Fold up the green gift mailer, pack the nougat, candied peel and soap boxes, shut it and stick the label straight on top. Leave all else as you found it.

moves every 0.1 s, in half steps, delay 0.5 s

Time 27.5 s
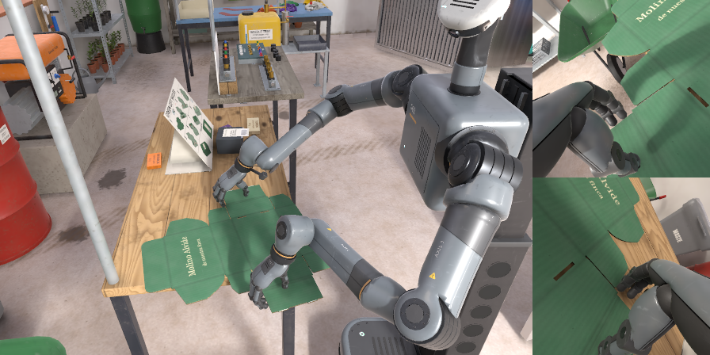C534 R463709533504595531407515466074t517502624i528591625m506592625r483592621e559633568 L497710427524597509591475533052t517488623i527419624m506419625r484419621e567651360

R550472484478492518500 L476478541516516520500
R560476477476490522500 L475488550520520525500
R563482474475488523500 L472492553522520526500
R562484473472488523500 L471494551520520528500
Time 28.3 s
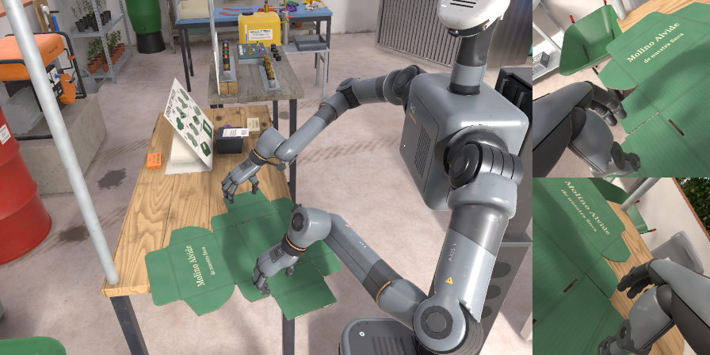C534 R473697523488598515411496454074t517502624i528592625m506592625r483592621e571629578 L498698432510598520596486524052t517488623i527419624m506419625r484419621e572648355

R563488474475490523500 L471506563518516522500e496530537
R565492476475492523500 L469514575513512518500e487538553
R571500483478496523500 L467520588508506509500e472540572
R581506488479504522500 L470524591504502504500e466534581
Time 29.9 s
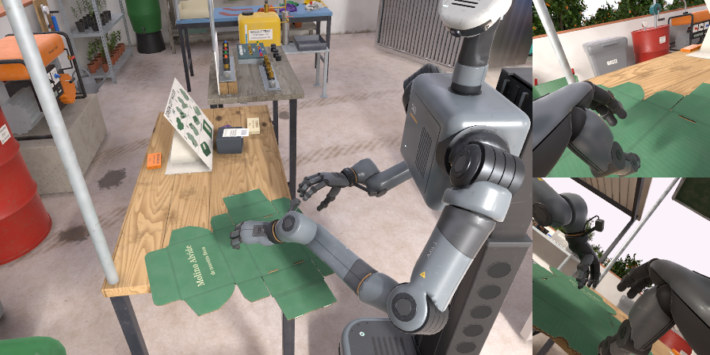C534 R531696507431567471439426474074t517502624i528592625m506592625r483592621e658649538 L480701470483586548598521497052t517488623i527419624m506419625r484419621e567662376

hold
hold
hold
R497536494499500501500t500505500i499495500m500494500r500495500 L504520496
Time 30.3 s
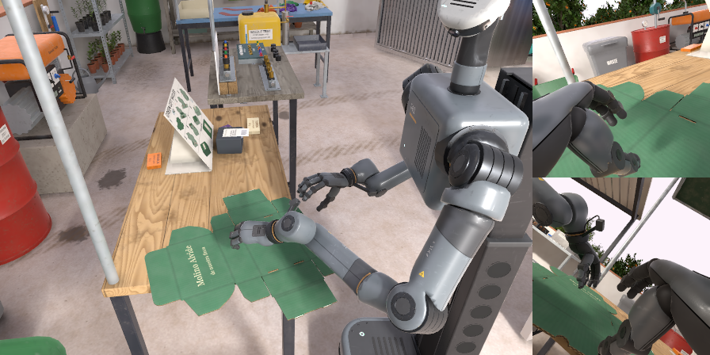C534 R531696507432567471438426474074t517502624i528592625m506592625r483592621e658649539 L479701470483586548598521497052t517488623i527419624m506419625r484419621e567662376

R493572487498502504500t500511500i499489500m500489500r501489500 L505542493500502500500
R488586484498502504500t500503500i500499500m500499500r500494500 L503546494
R482580484497502503500t500513500i500493500m500497500r500495500 L500536494
R474550486499500501500t500502500i500496500m500496500r500497500 L500520497
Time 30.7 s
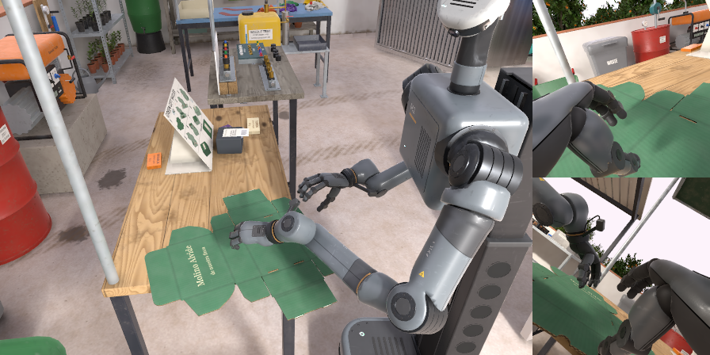C534 R531696507432567471438426474074t517502624i528592625m506592625r483592621e658649538 L479701470483586548598521497052t517488623i527419624m506419625r484419621e567662376

R467520487t500503500m500495500
R462506486t500504500i500497500m500498500 Lt498501500
R462500486t501517497i499491499m500496499 Lt497501501
R475484491t500502500i500498500m500498500
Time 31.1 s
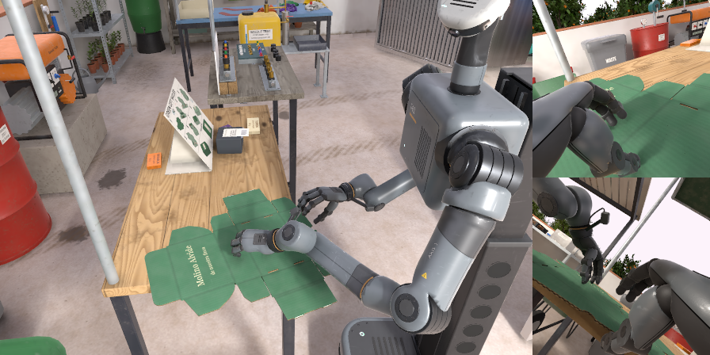C534 R529712503430565470440424476059t517510624i527585625m506586625r484583621e651658532 L480708469483586548598521496052t518488623i527419624m506419625r484419621e570664377

R489466497t499494500i500503500
R494456500t499490501m500501500 Lt496502500
R493454498t500494500
R490456495t500498500 Lt496503500
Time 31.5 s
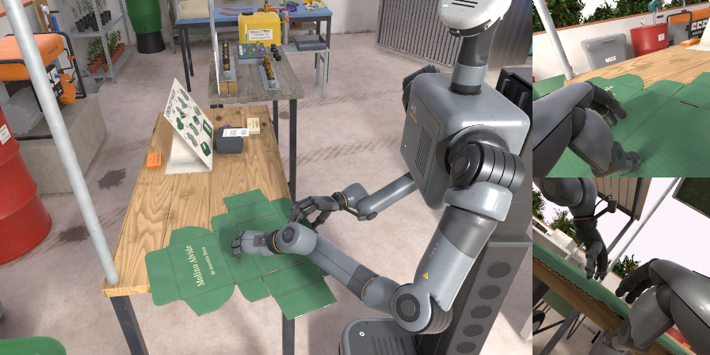C534 R522715500429564470441423475048t517516624i526579625m506581625r484581621e646661531 L480708468484586548598521496051t519487623i527419624m506419625r484419621e570663377

R490460495 Lt495503500
R493474498t500503500
R494490500t501504500
Rt501505500 Lt494504500
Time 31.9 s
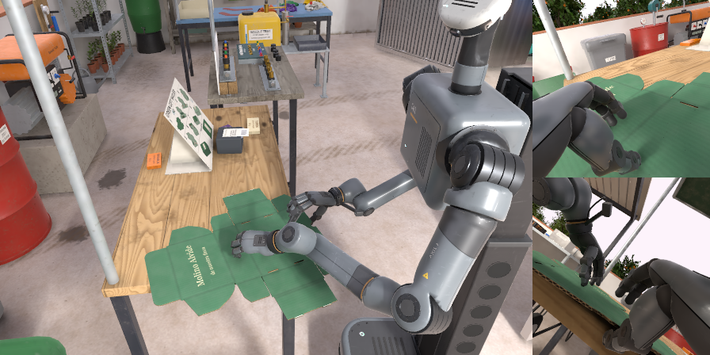C534 R520707500429564470441424475053t517511624i527580625m506580624r484580621e646661532 L480708468484586548598520496051t518486624i527419624m506419625r484419621e570663377

Rt501506500
R496496498t501507500
R486482491t501507500 Lt494505500
R475470485500502497500t500507500
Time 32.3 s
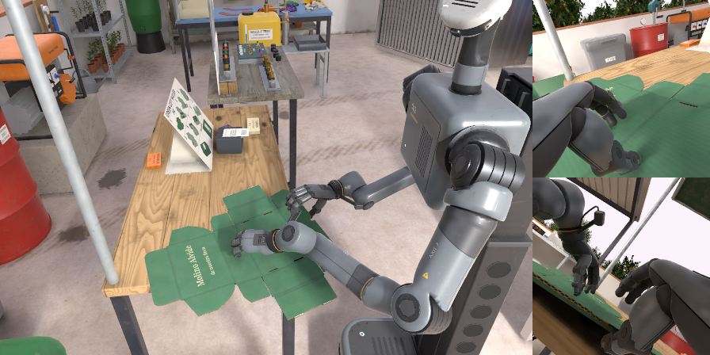C534 R519701499429564470441423475055t516509623i527580625m506580624r484580621e647660533 L480707468484586548598520496051t518486624i527419624m506419625r484419621e570663376

R463468480502502496500t501507500
R456470478503500492500t502508500 Lt494506500
R449474477503500489500t503510500 Lt495508500
R447480478503500489500t503512500 Lt494510500
